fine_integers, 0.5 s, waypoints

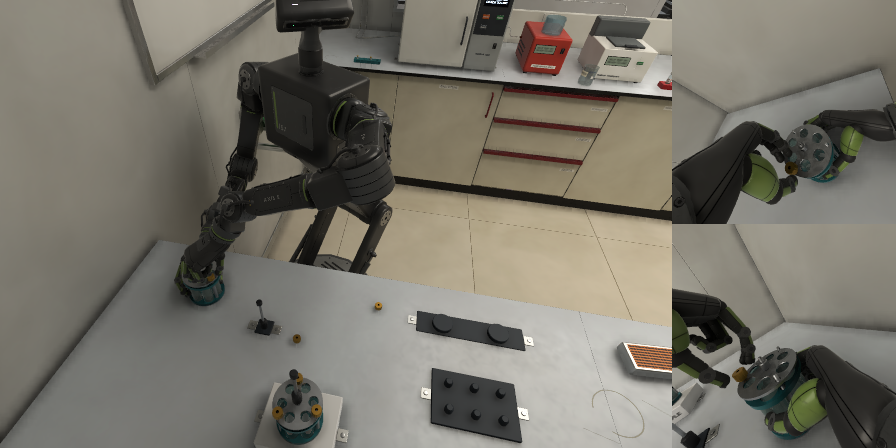R 514 87 37, 30 88 -37, 95 -27 14, 72, tips 15 9 124, 21 103 125, 4 90 126, -13 92 122, -27 93 108. L 507 125 108, 0 0 -100, -91 42 0, 25, tips 15 -27 124, 24 -67 125, 7 -67 125, -10 -40 66, -22 -39 59. Base. Camera 726 740 824, -54 -49 -69, -68 73 1
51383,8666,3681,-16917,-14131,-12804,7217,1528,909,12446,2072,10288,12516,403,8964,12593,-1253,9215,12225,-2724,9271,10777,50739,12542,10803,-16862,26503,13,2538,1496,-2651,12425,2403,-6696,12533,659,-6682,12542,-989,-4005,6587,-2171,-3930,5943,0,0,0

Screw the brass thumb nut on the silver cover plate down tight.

51431,8620,3585,-16935,-14215,-12851,5685,1219,3508,12148,2220,9179,12833,365,8170,12544,-1234,8905,12268,-2715,9278,10773,50830,12534,10706,-27638,14989,-35,2571,1465,-2628,12421,2420,-6691,12553,661,-6702,12578,-993,-4009,6517,-2142,-3939,5900,-11,11,-3
